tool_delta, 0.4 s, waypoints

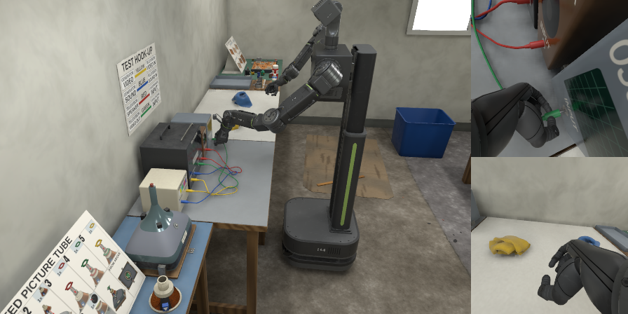R 209 749 2168, -29 88 -37, -79 0 61, 9, tips 15 24 91, 15 54 92, 6 37 62, -8 33 55, -18 32 51. L -127 873 1795, -44 54 71, 9 -77 64, 2, tips 14 -28 90, 15 -47 92, 6 -38 53, -8 -35 47, -18 -35 42. Base. Camera 911, -1 48 88, 100 1 0

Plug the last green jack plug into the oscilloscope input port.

R500500500500500500501i500500500m500500500r500500500l500500501 L502503500500500500498t501492497i502508496m500500500r499499500l500500500 B500500500
